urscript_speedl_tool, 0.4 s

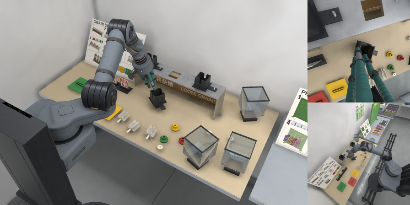R -14 1027 1212, 29 95 12, 95 -27 -12, 28. Base. Camera 1164, 0 69 72, 100 1 0

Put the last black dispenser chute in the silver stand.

speedl(in_tool([0.002, -0.003, 0.030, 0.00, 0.00, 0.00]), a=5)
rq_move(199)
set_base([0.000, 0.000, 0.000])
